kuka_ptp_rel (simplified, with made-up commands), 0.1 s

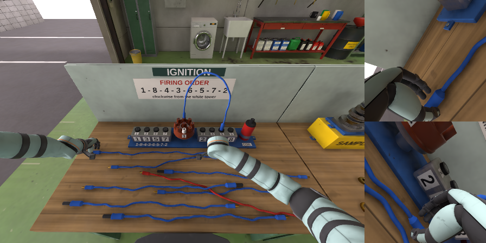R joints 38 31 -46 99 39 -100 81, 515 -153 22, 1 -20 -98, 100 1 0, 23, tips 13 21 104, 18 57 105, 3 56 106. L joints 85 73 -127 91 27 -28 104, 515 445 22, 0 19 -98, -100 1 0, 26, tips 12 -21 105, 18 -60 105, 3 -59 105. Torso joints 261. Base. Head 0 38. Camera 135 1 611, 71 0 -70, 0 -100 0

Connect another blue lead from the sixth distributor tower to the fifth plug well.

R: PTP_REL {A1 -0.10, A2 0.12, A3 -0.11, A4 -0.14, A5 -0.22, A6 0.43, A7 -0.09}
R: GRIP(14.8)
R: SET_thumb({thumb_x 0.1, thumb_y 1.3, thumb_z 0.0})
R: SET_index({index_x 0.0, index_y -1.3, index_z 0.0})
R: SET_middle({middle_x 0.0, middle_y -1.5, middle_z -0.1})
L: PTP_REL {A1 -1.10, A2 0.11, A3 1.35, A4 -0.14, A5 0.34, A6 -0.30, A7 -0.83}
L: GRIP(17.2)
L: SET_index({index_x 0.0, index_y 1.0, index_z 0.0})
L: SET_middle({middle_x -0.1, middle_y 1.3, middle_z 0.0})
